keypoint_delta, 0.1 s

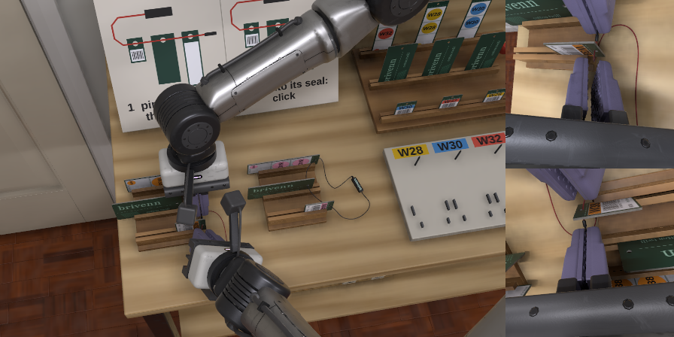R -69 845 381, 5 96 -27, -98 0 -18, 1. L -61 851 315, -42 63 65, 87 47 11, 8. Base. Camera 884, 1 89 46, 100 -2 0

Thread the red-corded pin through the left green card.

R499496512495500500503500502 L507488499505503500497499499 B500500500
